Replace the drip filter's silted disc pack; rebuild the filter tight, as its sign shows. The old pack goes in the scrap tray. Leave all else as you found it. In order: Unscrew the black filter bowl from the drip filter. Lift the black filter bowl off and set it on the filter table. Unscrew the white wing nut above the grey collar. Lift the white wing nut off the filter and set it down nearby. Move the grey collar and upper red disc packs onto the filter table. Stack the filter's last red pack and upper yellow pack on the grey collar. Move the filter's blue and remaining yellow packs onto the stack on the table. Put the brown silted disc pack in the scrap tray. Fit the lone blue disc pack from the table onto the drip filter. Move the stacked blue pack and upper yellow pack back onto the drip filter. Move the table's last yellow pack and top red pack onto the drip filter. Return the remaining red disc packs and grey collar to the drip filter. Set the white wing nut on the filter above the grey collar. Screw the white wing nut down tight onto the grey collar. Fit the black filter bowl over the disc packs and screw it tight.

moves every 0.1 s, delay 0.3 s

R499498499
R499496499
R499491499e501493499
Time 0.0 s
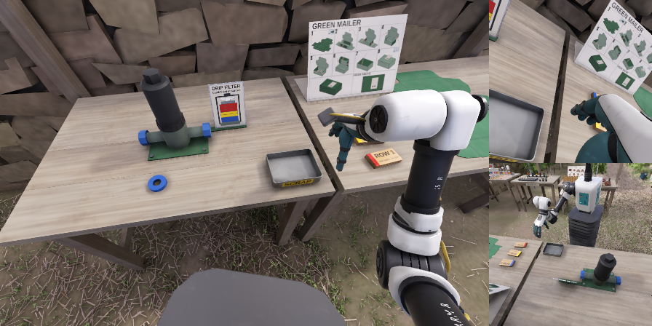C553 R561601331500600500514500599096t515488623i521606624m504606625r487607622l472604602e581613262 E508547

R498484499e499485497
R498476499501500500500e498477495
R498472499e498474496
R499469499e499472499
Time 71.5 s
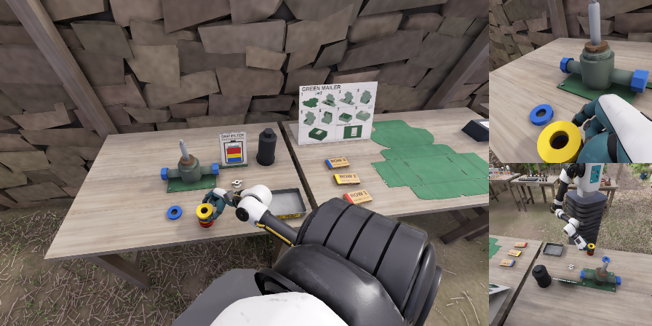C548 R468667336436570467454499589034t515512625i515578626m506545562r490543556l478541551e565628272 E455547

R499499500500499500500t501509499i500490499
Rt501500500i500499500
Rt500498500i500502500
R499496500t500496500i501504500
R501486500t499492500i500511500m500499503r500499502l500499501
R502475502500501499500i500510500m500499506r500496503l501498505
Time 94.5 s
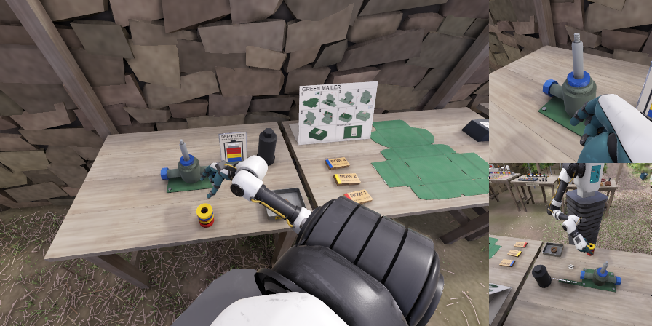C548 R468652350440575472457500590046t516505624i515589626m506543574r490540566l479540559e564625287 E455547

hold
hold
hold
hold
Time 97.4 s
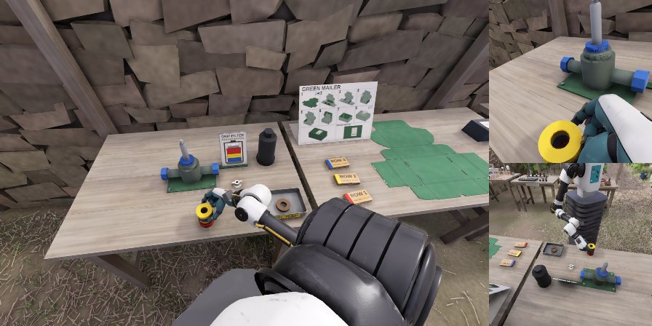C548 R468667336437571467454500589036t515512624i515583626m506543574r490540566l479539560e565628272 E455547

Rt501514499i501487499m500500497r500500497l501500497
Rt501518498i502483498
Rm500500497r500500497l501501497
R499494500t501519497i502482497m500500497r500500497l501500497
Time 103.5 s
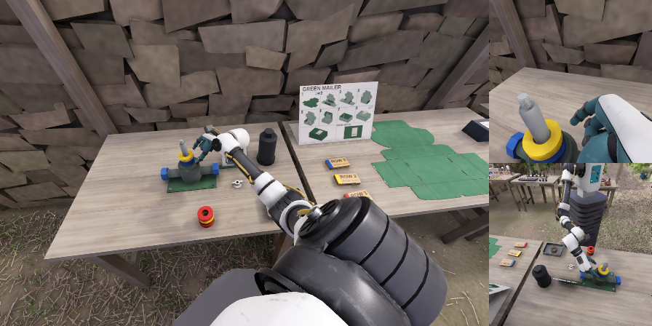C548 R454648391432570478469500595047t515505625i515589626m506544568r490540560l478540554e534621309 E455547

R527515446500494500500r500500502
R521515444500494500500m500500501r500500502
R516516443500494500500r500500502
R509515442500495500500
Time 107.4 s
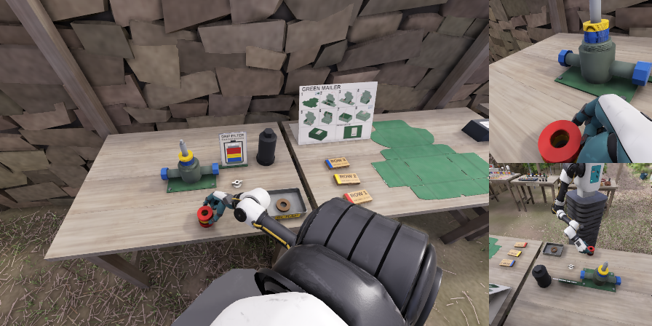C548 R468673337438571467453500588035t515511624i515580626m506543574r490540566l479539559e562629271 E455547

R499490500t501519498i502481497m500500497r500500497
R499481501500500501500m500500497r500500497l500500498
R497469505500501501500m500500497r500500497l500500498
R494459512499501501500
R489455522499502501500m500500497r500501497l500501498
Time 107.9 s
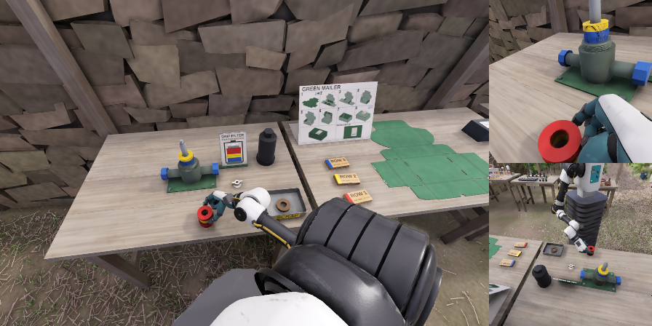C548 R468672337438571467453500588033t515513624i515579625m506543570r490540562l479539556e563629272 E455547

R485456530500503500500
R483457535500503500500m500500497l500501498
R482457536500503500500
R483457536500503500500m500501498r499501499l500501499
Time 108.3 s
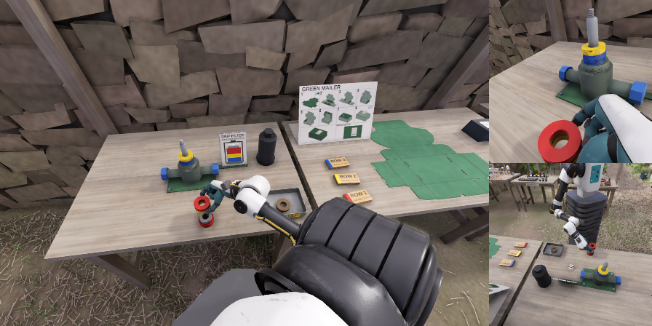C548 R466658342436570467455500589033t515513624i515579625m506543567r490540559l479539554e565627278 E455547

R483457535500504500500
R484457535500504500500
R483458535501504500500m500501499r500501499l500501499
R483462538501504500500
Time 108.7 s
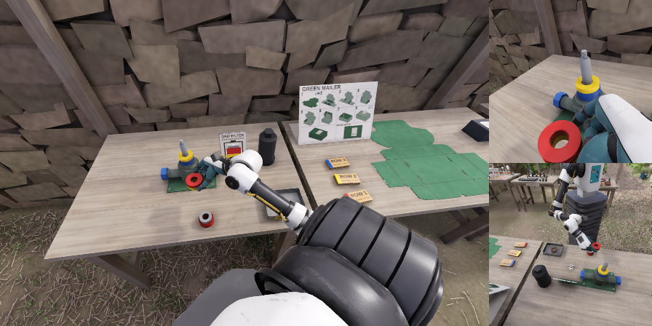C548 R460642356435570470458500591033t515513625i515579625m506544564r490541557l479541552e558625292 E455547

R481466540500504500500
R479476544500504500500
R479487544500504500500
R482497537501504500500
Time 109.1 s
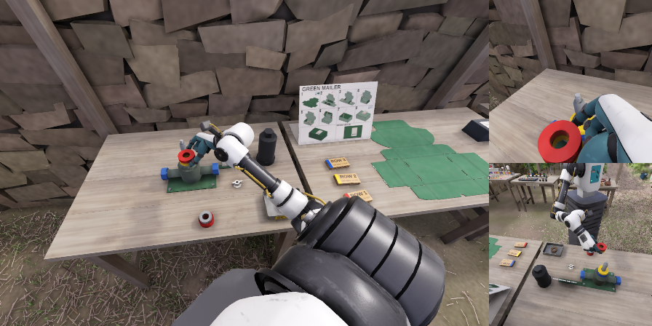C548 R453626370433570474463500593033t515513625i515579625m506545563r490542556l478542551e546622304 E455547

R487501527501503500500
R493502514
hold
hold
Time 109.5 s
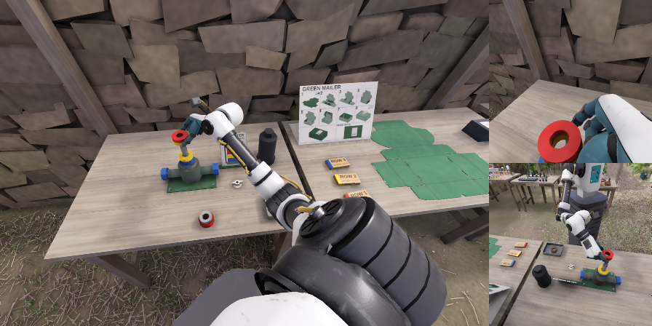C548 R446620387432569476468501595033t515513625i515579625m506545563r490542556l478542551e530618313 E455547

R500498498500501500500
hold
hold
R500506497
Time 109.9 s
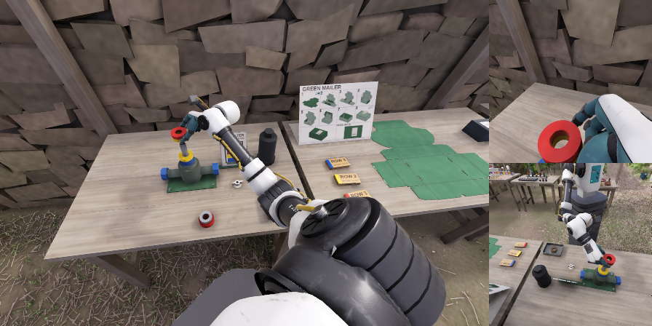C548 R444621391432570478469500595033t515513625i515579625m506545563r490542556l478542551e526616314 E455547

R501513496
R501517496
R501516497
R500514498
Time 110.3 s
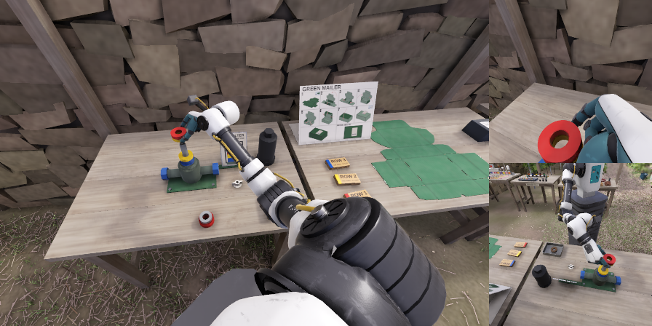C548 R444622391432570478470500595033t515513625i515579625m506545563r490542556l478542551e526617314 E455547

R500513498
R500513499
R500515499
R500522498
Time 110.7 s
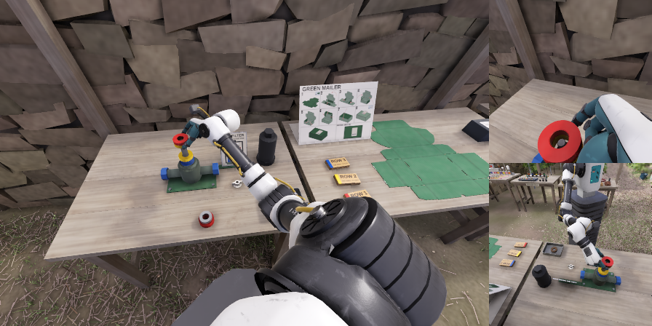C548 R444629390432569478470500595033t515513625i515579625m506545563r490542556l478542551e527619312 E455547

R500527498
R500524498
R500517499
R500508498
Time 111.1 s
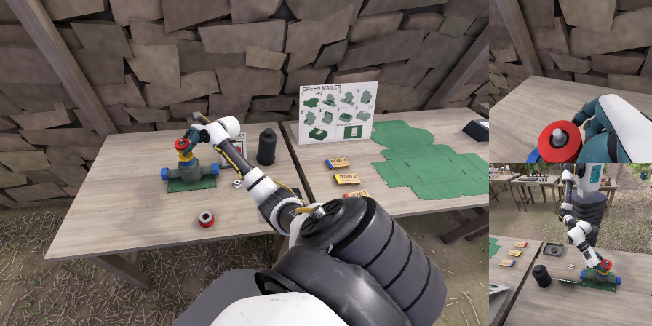C548 R444636391432569478470500595033t515513625i515579625m506545563r490542556l478542551e527620310 E455547

R501502498
hold
hold
hold
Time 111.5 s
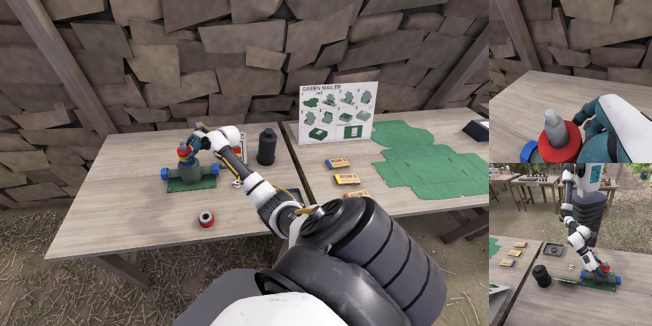C548 R444644390431569478470500595033t515513625i515579625m506545563r490542556l478542551e526621308 E455547

hold
Rt501514498i501486498r500501500
R499498499t500505500i500495500r500501500
Rt500499500i500501500r500499500
R502497499t500497500i500503500r500499500
R513492502t500495500i500505500
R526488505t500491500i500509500m500499505r500499504l500498504
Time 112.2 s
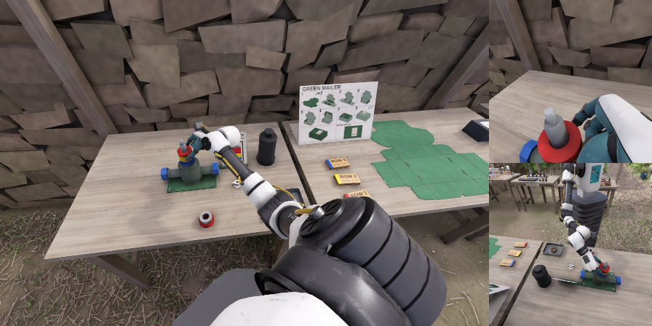C548 R444644390432569478470500595034t515513625i515579625m506545563r490543556l478542551e526621308 E455547

R535490500t500494500i500507500m500498507l500499503
R538499490500498499500m500498507r500499507l501498506
R536511475500497499500m500500506l501499502
R533520462500496500500m500500505r500500504l500500502
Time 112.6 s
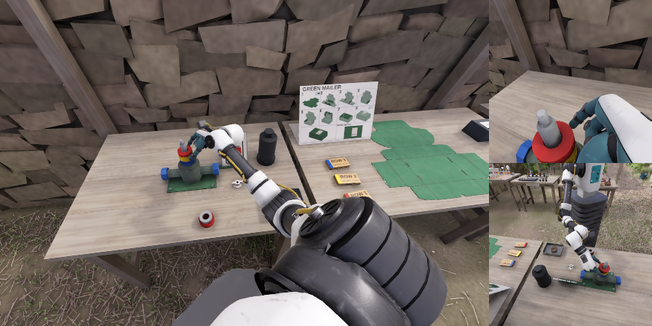C548 R449642392432570478470500595042t515508625i515585626m506545564r490542557l478541551e531620310 E455547

R530528452500495500500r500500502l500500502
R526529449500495500500t500501500r500500502
R521530447500495500500
R515530446500495500500r500500501l500500502
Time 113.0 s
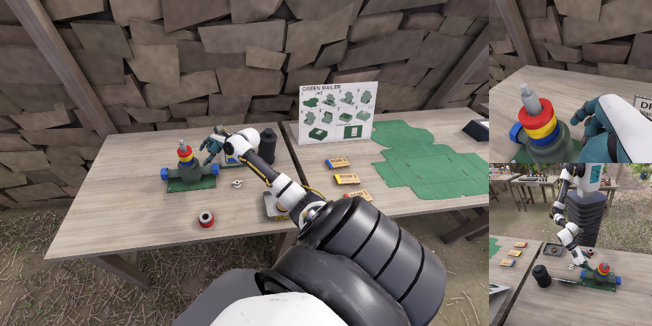C548 R463646384433570476467500594047t515504625i515589625m506543572r490541563l478540556e550620306 E455547

R509530444500494500500
R503529444500495500500
R498529446500495500500
R494531450500496500500l501499500
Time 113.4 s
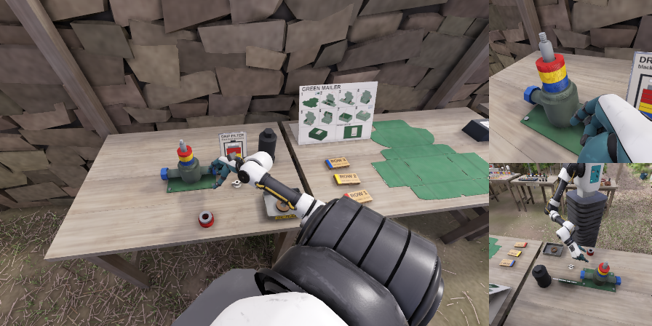C548 R471658364435570472461500592046t515505625i515589625m506543574r490541565l478540558e566621294 E455547

R491533463500497499500
R489534478
R488528489
R489518494
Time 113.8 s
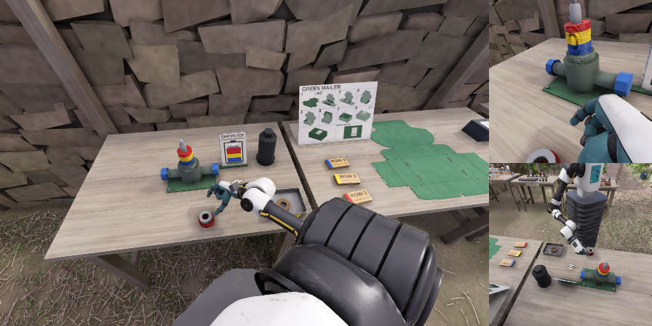C548 R472670343436570468455500589046t515505625i515589625m506543574r490540566l478539559e567626277 E455547

R492507497
hold
R499499500
hold
